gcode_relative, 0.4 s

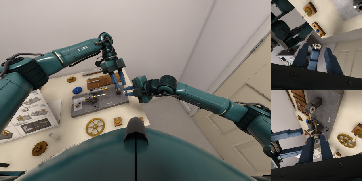R 431 43 164, 33 76 -57, -56 -33 -76, 17. L 461 75 184, -56 -32 -77, 76 -56 -32, 38. Base. Head 0 50. Camera 106 -1 561, 64 0 -77, 0 -100 0

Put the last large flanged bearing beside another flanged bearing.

T1 G91 G1 X0.0 Y0.0 Z0.0 A0.0 B0.0 C0.0 S0.2
M100 (base) 0.3 -10.3 0.0
